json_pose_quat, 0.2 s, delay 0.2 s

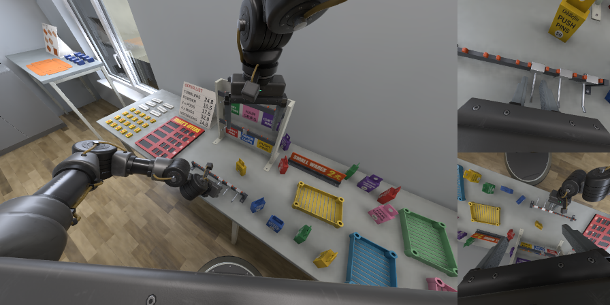R 456 -36 433, 0 0 -100, 0 100 0, 110. L 485 84 32, 49 -30 -82, -52 -86 0, 25. Base. Camera 128 5 692, 65 4 -76, 6 -100 0
{"right": {"position": [0.456, -0.036, 0.433], "rotation": [0.000, 0.000, -1.000, 0.000], "gripper": 0.110}, "left": {"position": [0.485, 0.084, 0.032], "rotation": [0.080, 0.918, -0.257, 0.290], "gripper": 0.025}, "base": [0.000, 0.000, 0.000]}

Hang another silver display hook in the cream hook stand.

{"left": {"position": [0.487, 0.082, 0.024], "gripper": 0.000}}
